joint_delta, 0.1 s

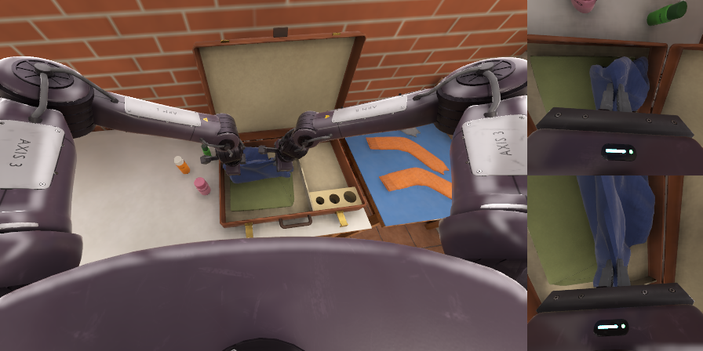R joints 94 28 -126 99 -38 -16 -117, 521 -70 142, 33 20 -92, 94 4 35, 7. L joints 95 19 -126 97 -54 -20 79, 513 98 140, 34 6 -94, 94 4 34, 6. Torso joints 839. Base. Camera 123 -3 751, 48 -2 -88, -4 -100 0

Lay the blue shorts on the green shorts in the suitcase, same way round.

R471516502523512459489499 L480495491519502463521499 B500500500
